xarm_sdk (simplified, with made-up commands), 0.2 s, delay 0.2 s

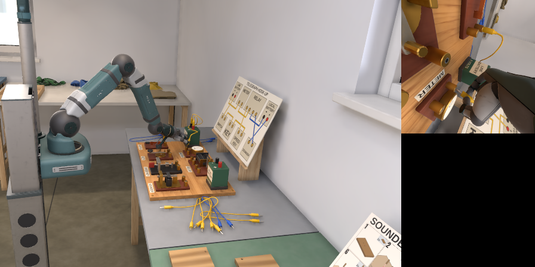R 682 189 82, 84 -32 -44, 34 94 -4, 0, tips 18 36 106, 19 56 109, 6 45 62. Base. Camera -1 -1443 755, 39 86 -33, 92 -39 7
arm.set_servo_cartesian([681.7, 189.3, 82.4, -174.9, 63.5, 164.7])
arm.set_gripper_position(0)
arm.move_thumb(18.3, 36.0, 106.3)
arm.move_index(18.8, 55.7, 108.5)
arm.move_middle(6.5, 45.5, 62.0)
base.move(0.0, 0.0, 0.0)

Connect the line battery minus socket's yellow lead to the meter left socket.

arm.set_servo_cartesian([681.1, 189.3, 79.1, -174.7, 63.5, 164.7])
arm.move_thumb(21.5, 59.4, 90.1)
arm.move_index(23.5, 33.7, 91.3)
arm.move_middle(6.5, 45.4, 61.8)
base.move(0.1, 0.0, 0.0)
